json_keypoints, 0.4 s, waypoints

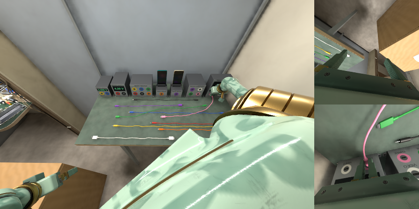R 265 -764 51, 32 -27 -91, 64 77 0, 11. L 373 239 144, 40 -9 -91, 19 98 -1, 110. Base. Head -40 51. Camera 97 -49 659, 48 -40 -78, -64 -77 0
{"right": {"points": [226.9, -731.5, 159.7, 255.6, -775.3, 50.6, 275.2, -751.8, 50.7]}, "left": {"points": [325.3, 248.8, 253.5, 385.6, 302.4, 143.5, 360.9, 174.8, 144.5]}, "base": [0.0, 0.0, 0.000], "head": [-0.691, 0.894]}

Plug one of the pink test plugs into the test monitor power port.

{"right": {"points": [225.5, -730.6, 160.3, 249.6, -779.6, 51.2, 278.2, -745.4, 51.2]}, "left": {"points": [325.1, 249.3, 253.4, 385.4, 302.8, 143.3, 360.7, 175.2, 144.5]}, "base": [-0.2, 0.2, -0.001]}
